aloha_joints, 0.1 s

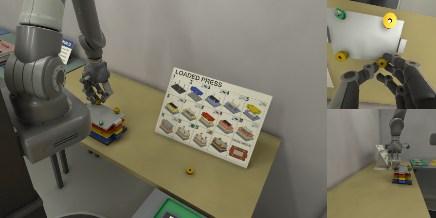R joints -38 30 0 132 -6 17 -74, 381 242 117, 5 2 -100, -33 94 1, 13, tips 0 -18 175, 30 12 178, 0 18 178, -30 -3 172. Torso joints 856. Base. Camera -145 -646 794, 59 55 -58, 71 -70 7
[-0.658, 0.530, -0.004, 2.301, -0.111, 0.301, -1.299, 0.08, 0.000, -0.018, 0.175, 0.030, 0.012, 0.178, 0.000, 0.018, 0.178, -0.030, -0.003, 0.172, 0.856, 0.000, 0.000, 0.000]

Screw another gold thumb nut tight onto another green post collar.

[-0.793, 0.534, -0.145, 2.299, 0.071, 0.320, -1.006, 0.00, 0.000, 0.006, 0.163, 0.030, -0.005, 0.171, 0.000, 0.004, 0.172, -0.030, -0.003, 0.172, 0.856, 0.000, 0.000, 0.000]
